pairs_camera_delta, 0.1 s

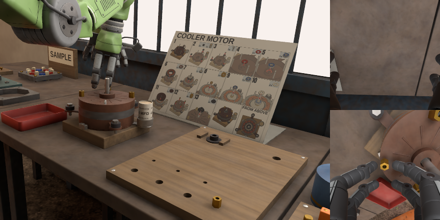R -180 -77 887, -23 93 28, 9 31 -95, 22, tips 19 -19 147, 18 19 146, -18 18 147, -18 -19 147. L -216 -171 1109, -5 95 30, -78 -22 58, 126, tips 19 86 139, 18 -86 139, -18 -86 139, -18 86 139. Base. Camera 307, 6 -95 -30

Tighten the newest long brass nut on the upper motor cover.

R: position x=+0 y=+0 z=+0 rotation rx=+0.0 ry=+0.2 rz=+0.1 grip=-10 thumb thumb_x=+0 thumb_y=+5 thumb_z=+0 index index_x=+0 index_y=-5 index_z=+0 middle middle_x=+0 middle_y=-5 middle_z=+0 ring ring_x=+0 ring_y=+5 ring_z=+0 | L: position x=+0 y=+0 z=+0 rotation rx=+0.0 ry=+0.0 rz=+0.1 thumb thumb_x=+0 thumb_y=+1 thumb_z=+0 index index_x=+0 index_y=-1 index_z=+0 middle middle_x=+0 middle_y=+1 middle_z=+0 ring ring_x=+0 ring_y=+0 ring_z=+0 | base forward=+0 left=+0 turn_left=+0.0
